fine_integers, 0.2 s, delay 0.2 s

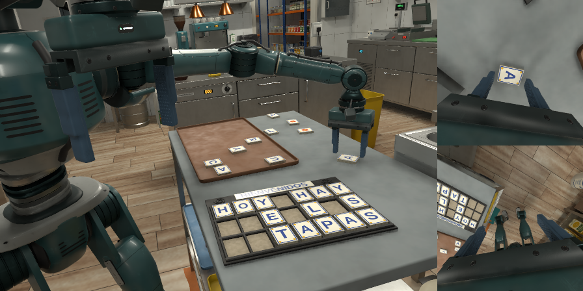R 412 -61 302, 0 0 -100, 0 -100 0, 110. L 480 611 30, 0 0 -100, -100 2 0, 64. Base. Camera 698 -271 404, -57 74 -36, 81 58 -9
41209,-6125,30179,-31414,1,3,11000,48001,61102,3026,22021,-22367,-50,6372,0,0,0

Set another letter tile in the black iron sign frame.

41199,-6119,30183,-31415,0,1,11000,47975,61069,1953,22017,-22370,-37,6372,10,-10,1
